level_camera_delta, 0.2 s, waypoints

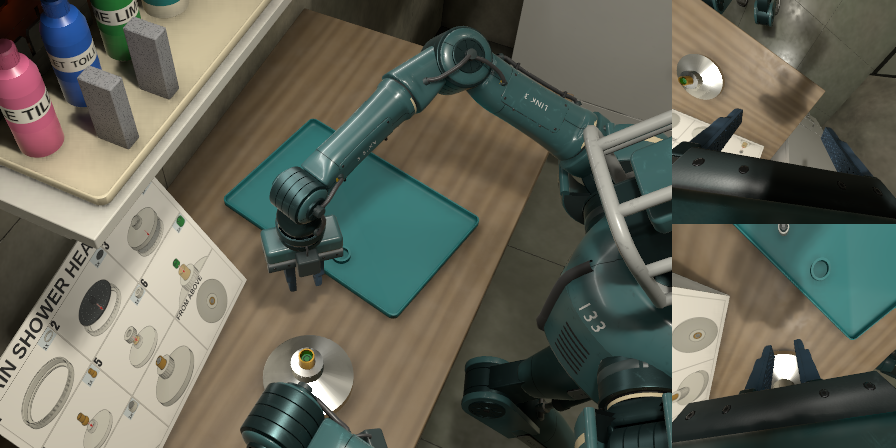R -61 1121 700, 0 100 -1, 97 1 26, 29. L -58 960 313, 0 100 0, -10 0 -100, 110. Base. Camera 1221, -1 81 58, 100 1 0

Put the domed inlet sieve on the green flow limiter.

R498513554500500500500 B500500500
